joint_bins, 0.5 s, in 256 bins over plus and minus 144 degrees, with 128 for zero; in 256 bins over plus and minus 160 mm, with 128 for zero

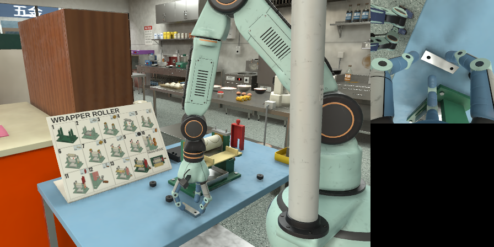R joints -32 31 136 -18 9 47, 273 178 34, 0 0 -100, 100 3 0, 51, tips 0 -34 147, 29 17 147, -29 17 147. Torso joints 310. Base. Camera -286 672 501, 74 -61 -27, -64 -77 0

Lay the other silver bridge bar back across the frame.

128 131 127 121 126 135 93 128 128 128 128 128 128 128 128 128 128 128 128 128
